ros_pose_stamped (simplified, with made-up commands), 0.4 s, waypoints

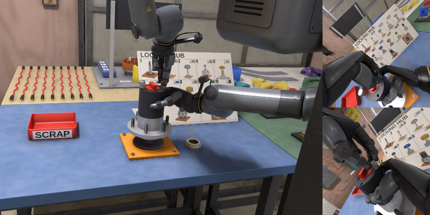R 479 18 164, 41 88 -26, 91 -42 0, 77, tips 17 1 124, 28 94 125, 6 95 124, -17 94 121. L 468 -16 234, 0 -1 -100, -87 48 0, 10, tips 16 -34 122, 25 -60 124, 6 -61 123, -14 -42 56. Base. Camera -294 539 505, 76 -55 -36, -56 -83 8
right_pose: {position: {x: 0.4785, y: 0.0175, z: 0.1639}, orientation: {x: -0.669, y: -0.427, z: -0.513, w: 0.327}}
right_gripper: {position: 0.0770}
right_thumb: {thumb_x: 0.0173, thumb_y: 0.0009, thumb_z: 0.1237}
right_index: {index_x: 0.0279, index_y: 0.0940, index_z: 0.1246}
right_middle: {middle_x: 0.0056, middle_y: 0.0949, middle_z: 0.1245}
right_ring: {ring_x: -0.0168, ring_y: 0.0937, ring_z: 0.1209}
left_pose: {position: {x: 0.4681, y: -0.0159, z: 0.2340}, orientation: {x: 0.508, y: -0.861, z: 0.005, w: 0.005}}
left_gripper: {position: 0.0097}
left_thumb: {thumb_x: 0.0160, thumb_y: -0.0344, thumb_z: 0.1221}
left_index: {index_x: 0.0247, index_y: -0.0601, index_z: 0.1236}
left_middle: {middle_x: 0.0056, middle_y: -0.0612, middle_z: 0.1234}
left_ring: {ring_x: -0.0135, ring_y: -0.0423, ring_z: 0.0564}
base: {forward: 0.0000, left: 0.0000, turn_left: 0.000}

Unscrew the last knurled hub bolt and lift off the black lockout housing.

right_pose: {position: {x: 0.4780, y: 0.0176, z: 0.1643}, orientation: {x: -0.670, y: -0.425, z: -0.514, w: 0.327}}
right_gripper: {position: 0.0622}
right_thumb: {thumb_x: 0.0203, thumb_y: 0.0435, thumb_z: 0.1188}
right_index: {index_x: 0.0279, index_y: 0.0691, index_z: 0.1246}
right_middle: {middle_x: 0.0056, middle_y: 0.0810, middle_z: 0.1235}
right_ring: {ring_x: -0.0198, ring_y: 0.0876, ring_z: 0.1211}
left_pose: {position: {x: 0.4707, y: -0.0176, z: 0.2351}, orientation: {x: 0.806, y: -0.591, z: 0.002, w: 0.001}}
left_gripper: {position: 0.0000}
left_thumb: {thumb_x: 0.0216, thumb_y: -0.0665, thumb_z: 0.1056}
left_index: {index_x: 0.0237, index_y: -0.0443, index_z: 0.1169}
left_middle: {middle_x: 0.0056, middle_y: -0.0464, middle_z: 0.1155}
left_ring: {ring_x: -0.0132, ring_y: -0.0414, ring_z: 0.0571}
base: {forward: 0.0000, left: 0.0000, turn_left: -0.001}
